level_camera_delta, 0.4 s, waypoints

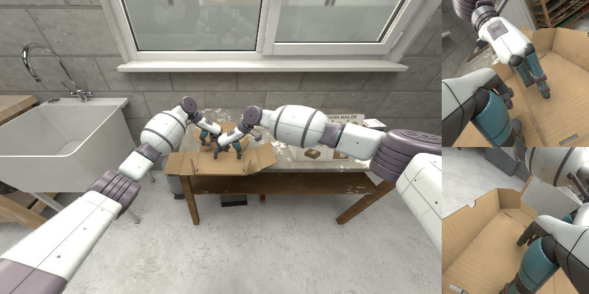R 31 570 542, 0 100 0, -100 0 0, 68, tips 22 -3 154, 21 117 155, 8 54 91. L -38 567 624, 5 100 -1, -100 5 1, 1, tips 24 -30 133, 30 -52 80, 7 -50 80. Base. Head 0 43. Camera 1361, 0 68 73, 100 0 0

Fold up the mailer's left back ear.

R501513499500500499501t500500500i501503500m500500500 L473484501500500498499t500500501i500500500 B500500500
